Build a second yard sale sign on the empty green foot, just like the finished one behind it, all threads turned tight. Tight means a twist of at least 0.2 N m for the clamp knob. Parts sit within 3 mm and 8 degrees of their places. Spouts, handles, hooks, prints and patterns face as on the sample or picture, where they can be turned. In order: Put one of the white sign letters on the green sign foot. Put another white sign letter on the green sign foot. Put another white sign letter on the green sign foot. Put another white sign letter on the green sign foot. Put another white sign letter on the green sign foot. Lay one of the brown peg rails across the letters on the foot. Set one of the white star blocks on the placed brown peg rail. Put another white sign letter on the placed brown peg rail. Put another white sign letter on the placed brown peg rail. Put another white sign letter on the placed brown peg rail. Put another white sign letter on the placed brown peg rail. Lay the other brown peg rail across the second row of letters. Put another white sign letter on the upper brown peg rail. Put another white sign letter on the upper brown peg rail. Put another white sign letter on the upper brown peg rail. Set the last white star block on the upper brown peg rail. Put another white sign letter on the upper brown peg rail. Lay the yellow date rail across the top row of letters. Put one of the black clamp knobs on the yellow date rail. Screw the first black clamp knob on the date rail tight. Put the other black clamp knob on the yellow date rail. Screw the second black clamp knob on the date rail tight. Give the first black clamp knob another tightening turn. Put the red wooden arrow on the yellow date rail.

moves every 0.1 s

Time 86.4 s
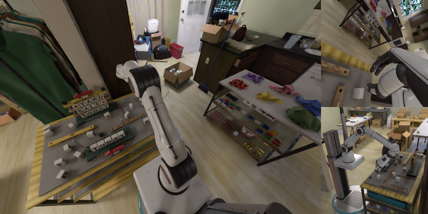C548 R473653402506592462599499514037t521537677i534595678m509596678r486557594l470555584e485555334 E469549

B500474500
B500483500
B500491500
hold
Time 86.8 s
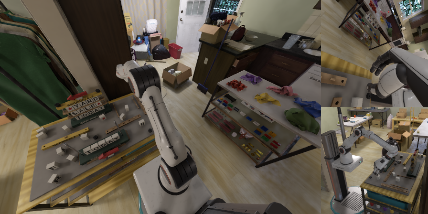C548 R473653402506592462599499514037t521537677i534595678m509596678r486557594l470555584e485555334 E469549

hold
hold
hold
hold
E510501
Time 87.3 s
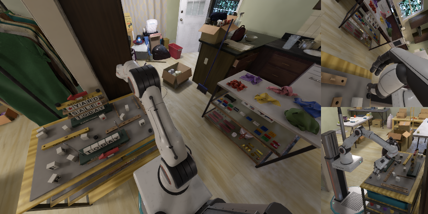C548 R473653402506592462599499514037t521537677i534595678m509596678r486557594l470555584e485555334 E469549

E535503
E569506
E600508
E619510
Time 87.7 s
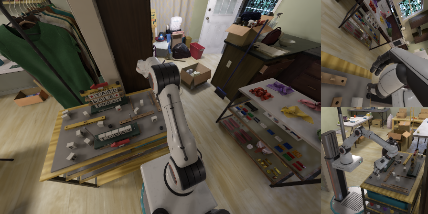C549 R514653404497592462600499491037t521537677i534595678m509596678r486557594l470555584e510554335 E482550

E622510
E607509
E575506
hold
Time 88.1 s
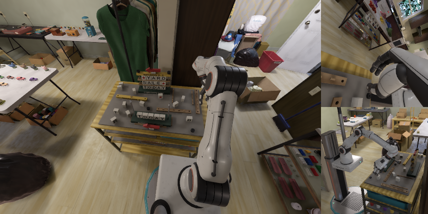C551 R590652379480592467584499446037t521537677i534595678m509596678r486557594l470555584e555554320 E509552

hold
hold
hold
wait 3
Rt500499500i499503501m500499500
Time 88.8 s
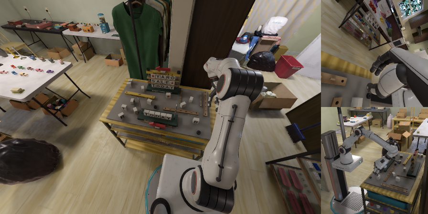C551 R598652374478592468581499441037t521537677i534595678m509596678r486557594l470555584e560554317 E513552

Rt500488502i498516503m499488492
Rt500469503i494535503m498473469
Rt501460500i493539500m499471447
Rt501461497i491532497m501482444
